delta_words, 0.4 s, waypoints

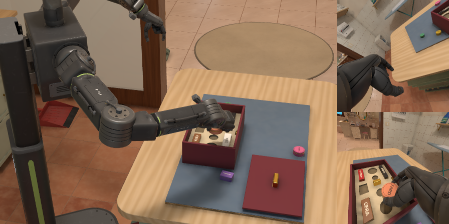R 140 1040 1516, -26 84 47, 87 0 49, 26, tips 12 12 104, 13 63 106, 5 38 53, -8 34 48, -18 34 43. L -68 968 2038, 0 100 0, -99 0 -12, 32, tips 13 -8 104, 12 -70 106, 5 -37 62, -9 -34 55, -18 -33 50. Base. Camera 1180, -1 54 84, 100 2 0

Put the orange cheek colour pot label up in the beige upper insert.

R right 18 up 1 away 124 tipnear 1 tipright 1 close 15t500512498i501487498m500500500r499501499l500501500 L right 0 tipaway 0 close 1t500501500i500500500m500500500r500500499l500500500 B500500500
